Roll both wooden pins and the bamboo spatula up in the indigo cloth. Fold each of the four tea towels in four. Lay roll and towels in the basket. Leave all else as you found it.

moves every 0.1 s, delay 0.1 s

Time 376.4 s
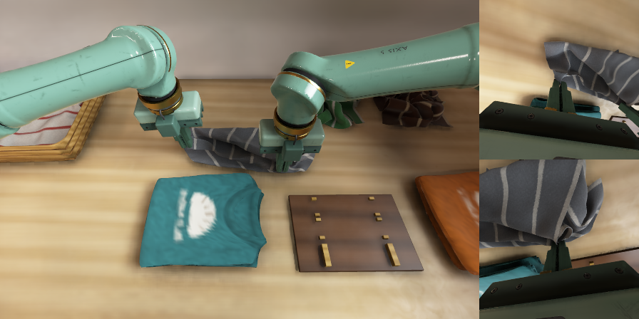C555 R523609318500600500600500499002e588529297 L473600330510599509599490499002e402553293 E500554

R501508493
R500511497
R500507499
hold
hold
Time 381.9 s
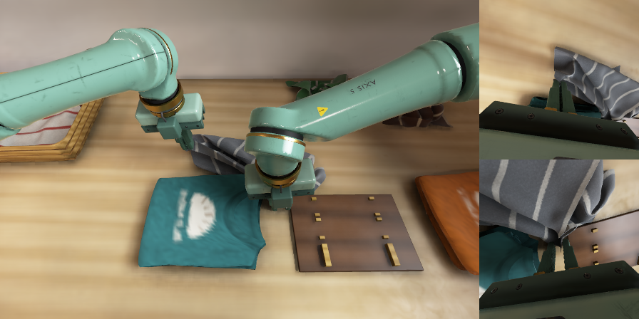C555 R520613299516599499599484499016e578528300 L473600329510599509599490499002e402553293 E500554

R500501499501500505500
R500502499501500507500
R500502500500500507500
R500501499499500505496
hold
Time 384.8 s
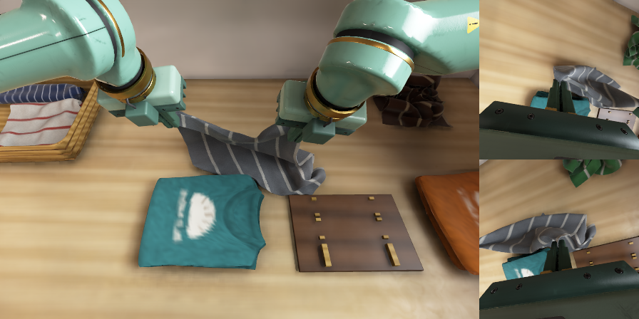C555 R524579319489593535598515491002e600514287 L470578326514592535599486497002e393542290 E500554

R503470510506504503500 L499473497506499500500
R502469506506503503500 L499471497506499500500
R501470502505502502500 L499471496505500500500
R500470499503501500500 L499470495503500500500
R500469496502500500500 L499470495502500500500
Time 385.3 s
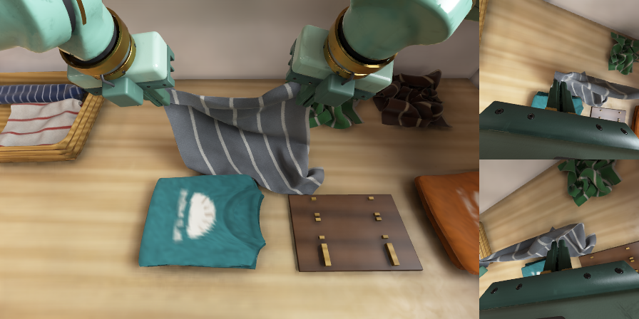C555 R526563324487588546597521487002e603507282 L469563325514588546599486496002e392534289 E500554

R500468494502500500500 L500469495502500500500
R501467494502501500500 L500467495502500500500
R500466495502500500500 L500465495502500500500
R499464495502500500500 L500463496502500500500e504477497
R500462496502500500500 L500461496502500500500e504478497
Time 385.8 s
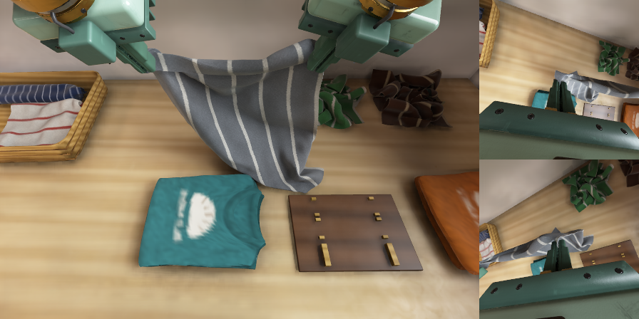C555 R526545321487586550597522488002e603499277 L469545322514586550599486495002e392521287 E500554

R500459497502500500500e499493495 L500459497e506475495
R500459497e495482489 L500458497501500500500e506473494
R500461496502501500500 L500460496502500500500e506475493
R499463493 L500464493
R499467492 L500468492
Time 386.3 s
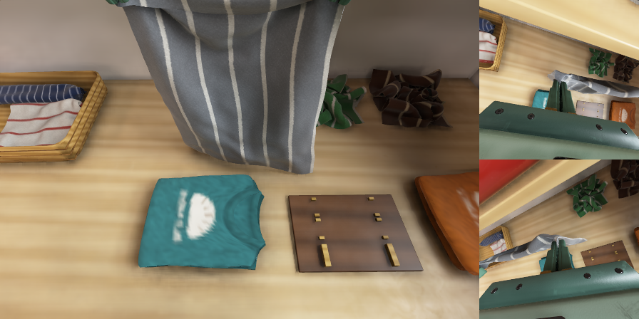C555 R526523319487584552597522488002e601490271 L469523320514584552599486495002e395507285 E500554

R500471489 L500471489
R500473483 L500473483
R500474477e498493494 L500474477
R500476473e498498499 L501476473
R500479471e498496496 L501478471
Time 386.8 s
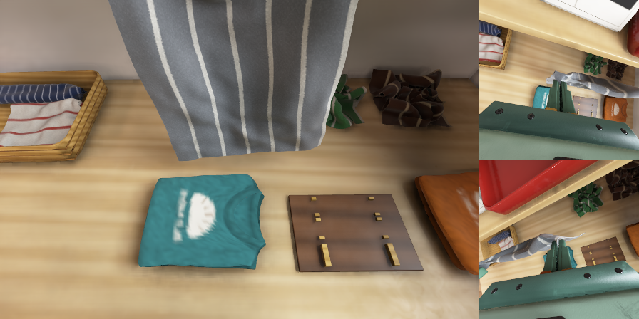C555 R526507311487584553597522488002e599483265 L469507312514584552599486495002e396495278 E500554

R500482468e498495495 L500481468
R500484467e498496497 L500483467
R500491480e498498500 L500491479
R500498494e499500501 L500498494500500500500
hold
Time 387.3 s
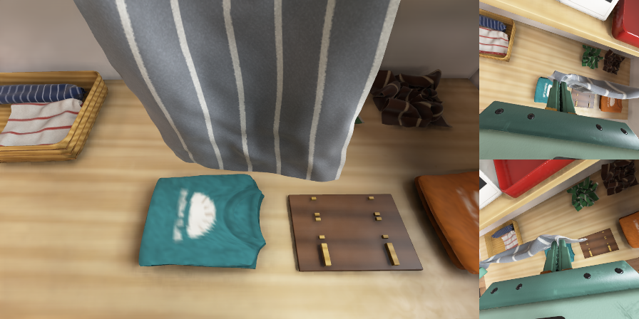C555 R525498296487584553597522488002e598481264 L469498297514584553599486495002e396486269 E500554

R500500501
hold
R500499498501500500500
hold
hold
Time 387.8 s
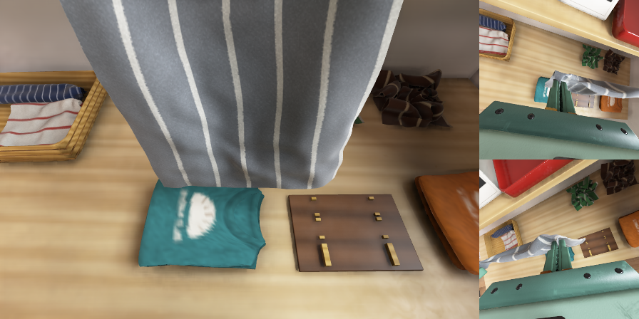C555 R525498296488584553597522488002e598481264 L469498297514584553599486495002e396486268 E500554

hold
B499504500
B499510500
B498516500
B497522500
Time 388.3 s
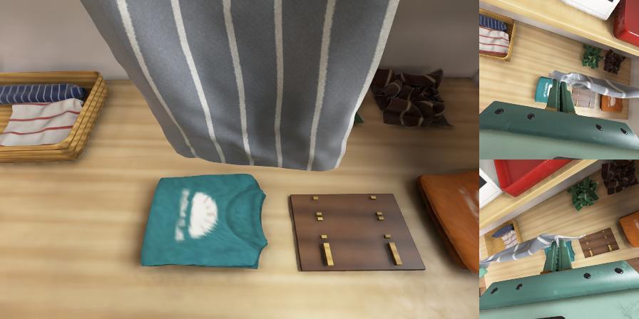C555 R525498296487584553597522488002e598481264 L469498297514584553599487495002e395486268 E500554

B497526500
B496531501
B495536501
B494540500
B494544500
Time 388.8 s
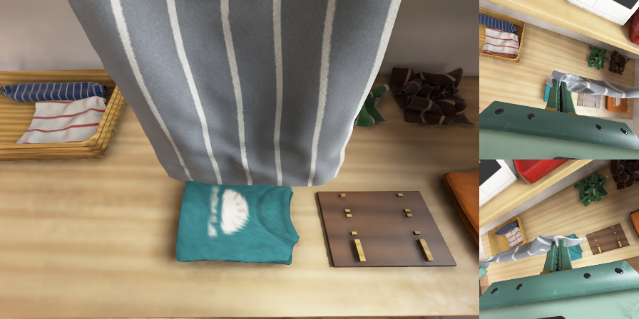C555 R525498296487584553597522488002e598481264 L469498297514584553599486495002e396486268 E500554

B494548500
B493551501
B493553501
R499499499 B493554500
B492556500
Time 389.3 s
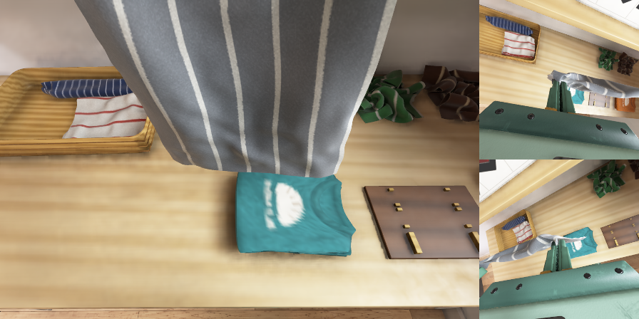C555 R525498296488584553597522488002e599481264 L469498297514584553599486495002e396486268 E500554

B492557501
B493557501
B493557500
B492555500
B492554501
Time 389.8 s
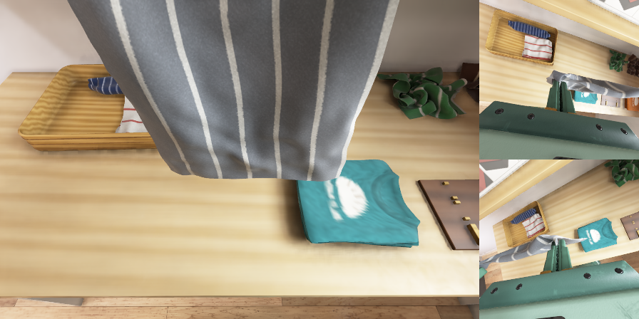C555 R525498296488584553597522488002e599481264 L469498297514584553599486495002e396486268 E500554

B493552501
B494549500
B494546500
B494542500
B495538500
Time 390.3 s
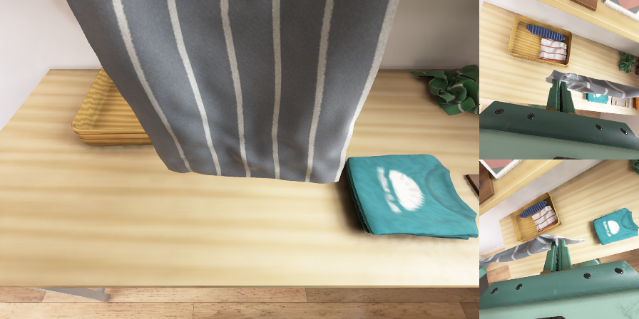C555 R525498296488584553597522488002e599481263 L469498297514584553599486495002e396486268 E500554

B495534501
B496529501
B497524500
B498519500
B498513500
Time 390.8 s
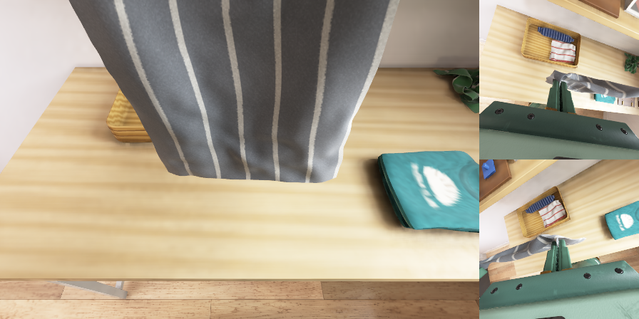C555 R525498296488584553597522488002e599481264 L469498297514584553599486495002e396486268 E500554

B499507500
hold
hold
hold
hold
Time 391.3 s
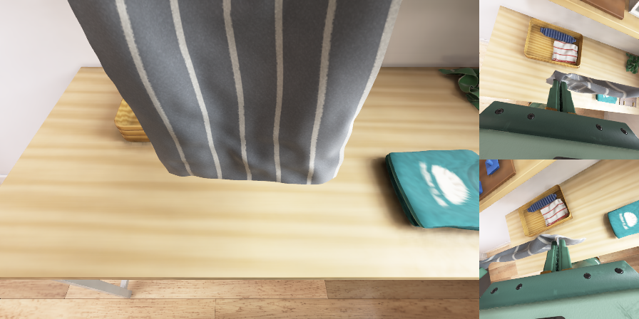C555 R525498296488584553597522488002e598481264 L469498297514584553599486495002e396486268 E500554

hold
hold
hold
hold
hold
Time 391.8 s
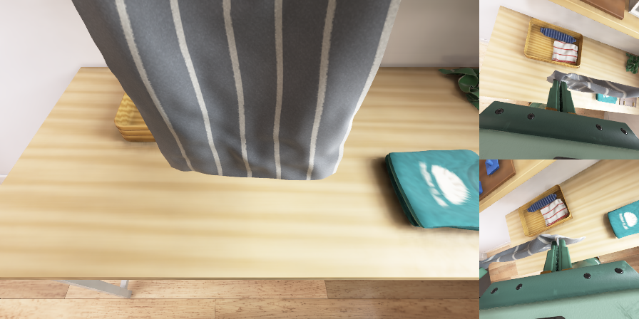C555 R525498296488584553597522488002e598481264 L469498297514584553599486495002e396486268 E500554

hold
hold
hold
hold
hold
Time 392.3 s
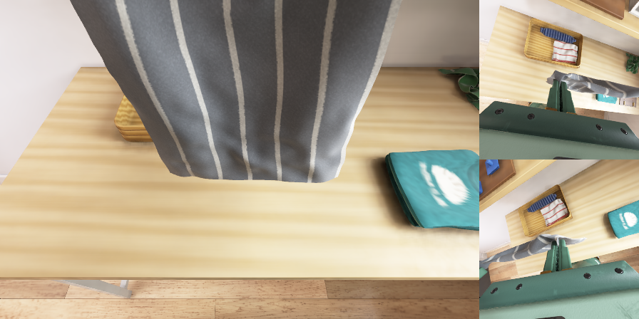C555 R525498296488584553597522488002e598481264 L469498297514584553599486495002e396486268 E500554

hold
hold
hold
hold
hold
hold
